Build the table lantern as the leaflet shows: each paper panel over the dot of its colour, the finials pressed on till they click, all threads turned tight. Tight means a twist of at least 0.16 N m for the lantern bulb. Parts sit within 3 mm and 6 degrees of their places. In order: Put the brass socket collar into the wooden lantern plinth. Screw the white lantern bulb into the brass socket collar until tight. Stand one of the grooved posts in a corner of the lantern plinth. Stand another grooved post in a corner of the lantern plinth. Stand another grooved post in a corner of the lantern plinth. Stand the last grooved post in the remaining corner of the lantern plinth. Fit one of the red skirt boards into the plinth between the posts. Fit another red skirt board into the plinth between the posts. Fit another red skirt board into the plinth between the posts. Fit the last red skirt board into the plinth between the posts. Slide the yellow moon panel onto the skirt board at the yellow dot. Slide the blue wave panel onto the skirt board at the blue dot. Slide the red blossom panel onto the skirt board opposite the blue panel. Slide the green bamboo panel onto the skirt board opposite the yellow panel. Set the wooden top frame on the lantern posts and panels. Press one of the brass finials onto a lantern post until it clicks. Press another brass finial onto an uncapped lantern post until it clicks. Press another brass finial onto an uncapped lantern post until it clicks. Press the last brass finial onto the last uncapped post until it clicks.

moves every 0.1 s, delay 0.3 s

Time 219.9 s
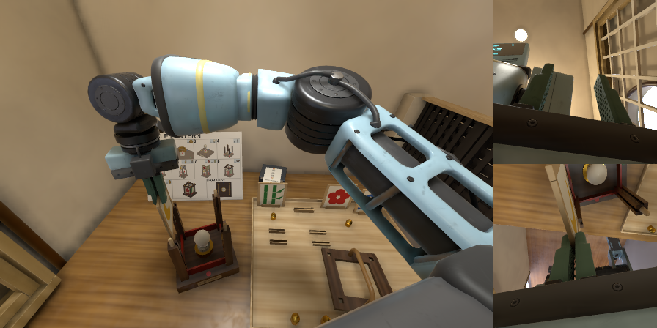C535 R451573317502600490595501530004e526521311 L428597228481412544404507474051e460604143

R499503499
R500504499
R500504499
R500505500500499500500
R500505500
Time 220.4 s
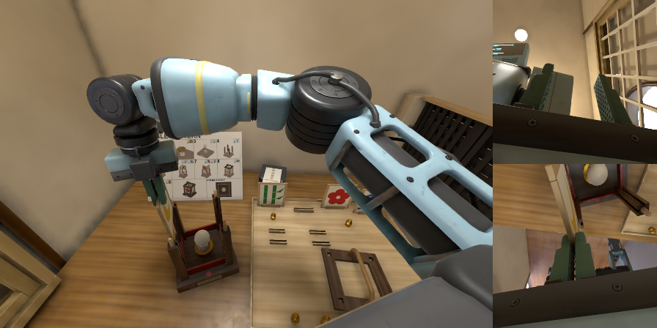C535 R451573316502600491595501530004e526521311 L428597228481412544404507474051e460604143

R500504499
R500500500
hold
hold
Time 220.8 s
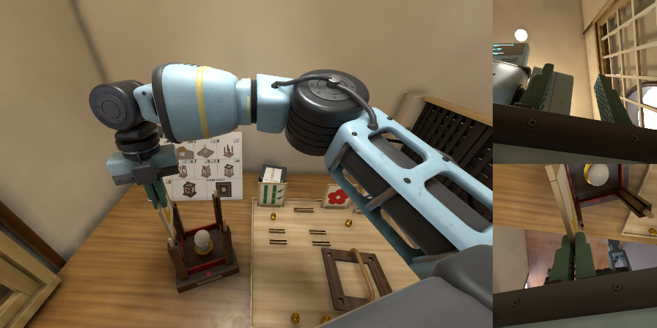C535 R451575316502600492595501531004e526522312 L428597228481412544404507474051e460604143

hold
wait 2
R500499500
R500494499
R500490499
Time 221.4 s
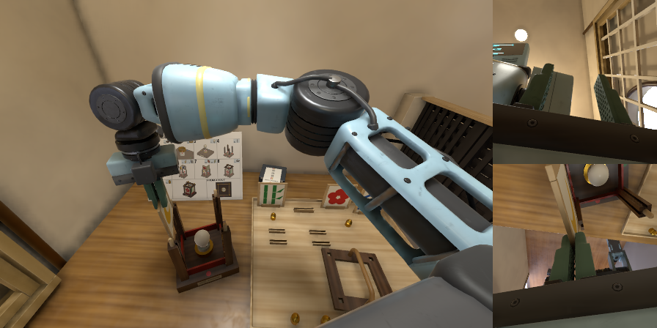C535 R451575316502600491595501531004e526522312 L428597228481412544404507474051e460604143

R500492500
hold
hold
hold
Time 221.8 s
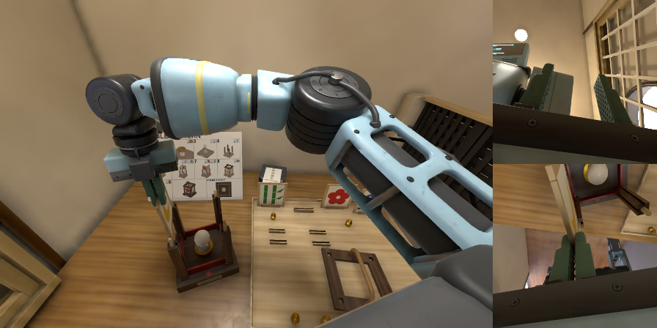C535 R451573316502600491595501531004e526521311 L428597228481412544404507474051e460604143

R500501501500501499500
R500503502
R500505501
R500505500
R500505500
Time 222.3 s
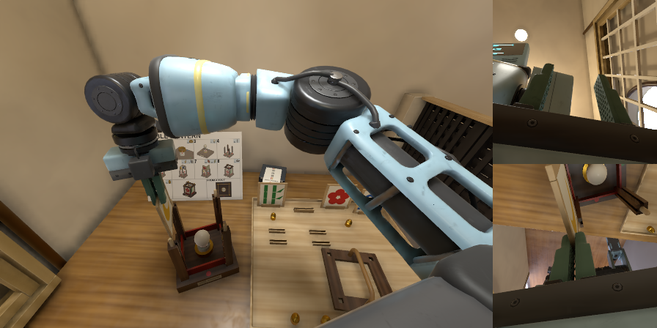C535 R451573316503600491595500531004e526521311 L428597228481412544404507474051e460604143

R500505499
R500505499
R500504500499500500500
R500500500499500500500
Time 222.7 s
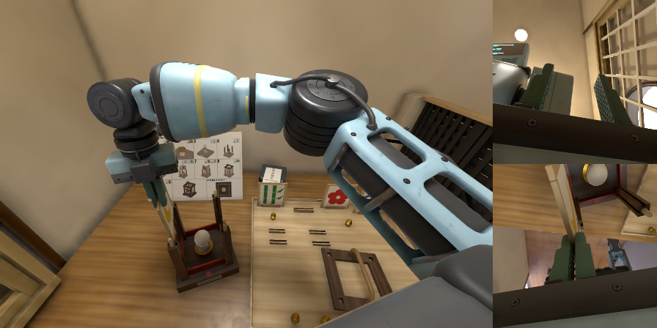C535 R451575316503600491595500530004e525522311 L428597228481412544404507474051e460604143

hold
hold
hold
hold
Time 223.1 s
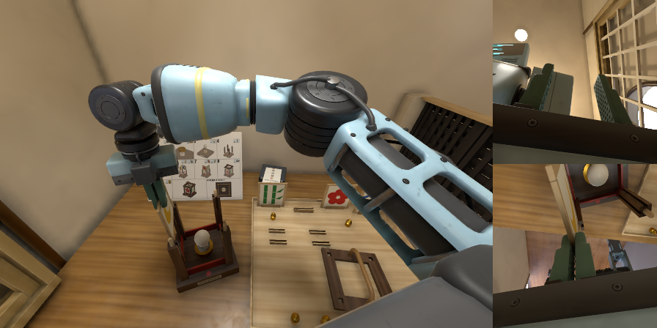C535 R451575316502600491595500530004e526523312 L428597228481412544404507474051e460604143

hold
R501494500
R501489500
R500491500
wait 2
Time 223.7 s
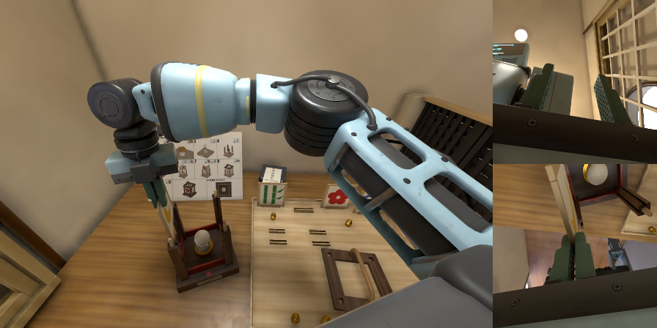C535 R451574316502600491595500530004e526523311 L428597228481412544404507474051e460604143

hold
R500501501
R500502501
R500504501499500500500
R500505501
